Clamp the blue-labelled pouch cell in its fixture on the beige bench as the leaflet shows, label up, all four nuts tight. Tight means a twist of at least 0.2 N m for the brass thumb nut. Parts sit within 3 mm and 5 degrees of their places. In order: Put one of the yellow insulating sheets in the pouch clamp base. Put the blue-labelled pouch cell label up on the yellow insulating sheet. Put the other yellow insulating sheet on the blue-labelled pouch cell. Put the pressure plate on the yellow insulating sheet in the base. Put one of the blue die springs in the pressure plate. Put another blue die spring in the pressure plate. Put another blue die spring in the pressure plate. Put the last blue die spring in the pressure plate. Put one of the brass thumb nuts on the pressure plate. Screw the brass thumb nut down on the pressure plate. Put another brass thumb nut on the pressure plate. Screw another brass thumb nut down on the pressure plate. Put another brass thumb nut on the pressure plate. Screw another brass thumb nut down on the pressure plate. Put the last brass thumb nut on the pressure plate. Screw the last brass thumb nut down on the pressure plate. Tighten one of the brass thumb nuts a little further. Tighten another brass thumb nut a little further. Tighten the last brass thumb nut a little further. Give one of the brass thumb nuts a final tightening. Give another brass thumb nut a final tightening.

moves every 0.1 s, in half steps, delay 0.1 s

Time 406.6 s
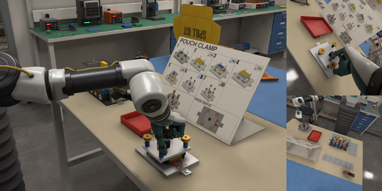C523 R511608415499600500554500584003t500532624i531557625m507545569r490541562l479540556e421550395

Rt508505500i494493498
Rt509504500i495494498
Rt509504499i494494497
Rt510505499i494494497
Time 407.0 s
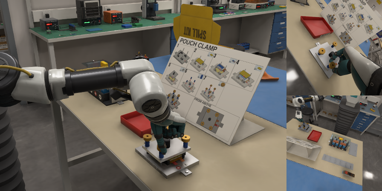C523 R511608415499600500554500584004t503532625i528558626m507545569r490541562l479540556e421550395

Rt511506498i493494497
Rt511507498i493493497
Rt511508497i494492497
Rt510509497i496491497
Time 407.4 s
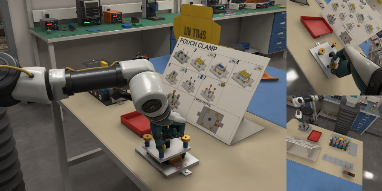C523 R511608415499600500554500584010t510528625i520562626m507545569r490541562l479540556e421550395

Ri498491497
Rt503498500i498503500
Rt502496500i499506500
Rt500496500i500505500
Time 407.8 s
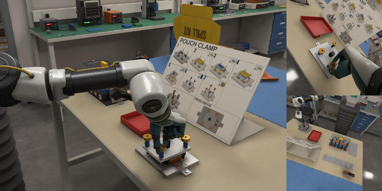C523 R511608415499600500554500584014t516525625i515563625m507545569r490541562l479540556e421550395

Rt494498500i506503500
Rt487502500i512498500
Rt484506500i515494500
Rt488508500i511492500
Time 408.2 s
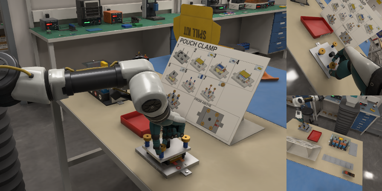C523 R511608415499600500554500584017t507524625i524566626m507545569r490541562l479540556e421550395

Rt496509500i503491499
Rt504510499i496490498
Rt509511499i494489497
Rt509506500i495493498
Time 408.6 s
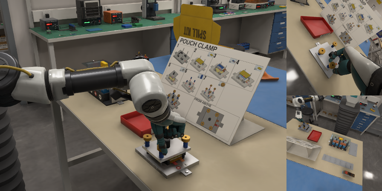C523 R511608415499600500554500584002t501533624i530557625m507545569r490541562l479540556e421550395

hold
Rt509504499i494494497
Rt510505499i494494497
Rt511505498i493494497
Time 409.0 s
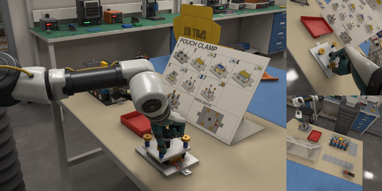C523 R511608415499600500554500584005t504532625i527558625m507545569r490541562l479540556e421550395

Rt511506498i493494497
Rt511507498i493493497
Rt511509497i495492497
hold
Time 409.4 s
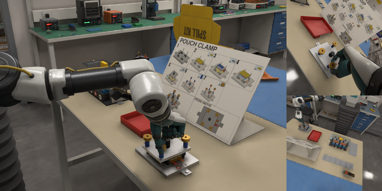C523 R511608415499600500554500584011t511527625i518562625m507545569r490541562l479540556e421550395

Rt505499500i498501500
Rt503496500i499504500
Rt502496500i499505500
Rt497497500i503504500
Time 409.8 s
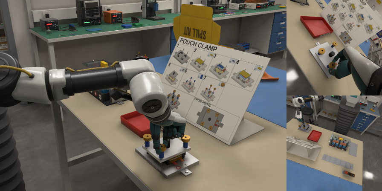C523 R511608415499600500554500584015t517524625i516564625m507545569r490541562l479540556e421550395

Rt489500500i509500500
Rt483505500i514495500
Rt485508500i514493500
Rt493509500i507492500
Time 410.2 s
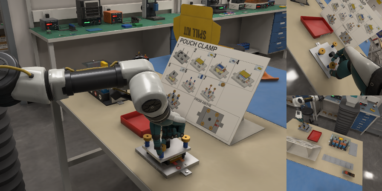C523 R511608415499600500554500584015t503525625i527564626m507545569r490541562l479540556e421550395

Rt502510500i499491499
Rt508511499i494489497
Rt509507500i494492498
hold
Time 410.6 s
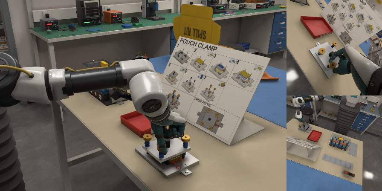C523 R511608415499600500554500584002t501534625i530556625m507545569r490541562l479540556e421550395

Rt509504499i495494497
Rt509504499i494494497
Rt511505498i493494497
Rt511506498i493494497
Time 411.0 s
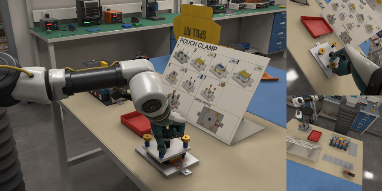C523 R511608415499600500554500584006t505531625i526559625m507545569r490541562l479540556e421550395

R496496500t511507498i493493497
Rt511509498i494492497
hold
Rt505500500i497501500
